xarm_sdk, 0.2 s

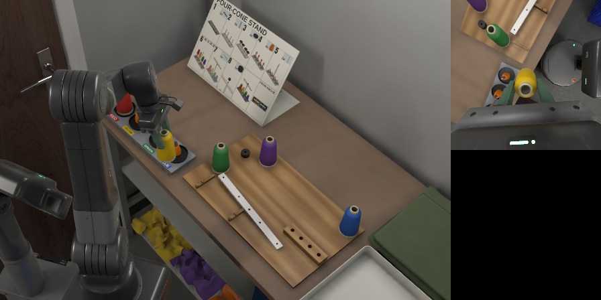R 453 -16 185, 0 -21 -98, -100 1 0, 45. Base. Camera -595 -490 1469, 63 18 -76, 28 -96 1
arm.set_servo_cartesian([453.2, -15.6, 185.4, -180.0, -12.0, -90.5])
arm.set_gripper_position(346)
base.move(0.0, 0.0, 0.0)

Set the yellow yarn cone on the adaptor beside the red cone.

arm.set_servo_cartesian([476.7, 34.7, 189.8, -180.1, -11.5, -94.2])
arm.set_gripper_position(301)
base.move(-0.2, 0.1, 0.0)
